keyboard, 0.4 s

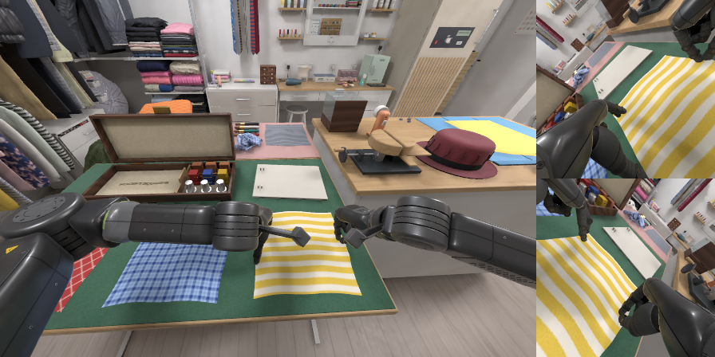R 201 434 270, 0 100 -1, -30 1 95, 0, tips 13 41 124, 18 51 125, 6 44 68, -10 41 61, -21 40 55. L -12 433 266, -1 100 -1, -20 -1 -98, 96, tips 15 12 123, 24 -104 125, 6 -106 125, -10 -41 66, -21 -39 60. Base. Head -3 30. Camera 1269, 0 64 77, 100 -1 0

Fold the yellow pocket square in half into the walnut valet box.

R> d5 f2 s5 e7 z49 thumb 0 -40 1 index -3 39 1 middle 0 0 5 ring 0 0 2 little 0 -1 3 L> a1 f2 s5 q6 x22 thumb 0 -10 1 index 0 10 0 middle 0 12 0
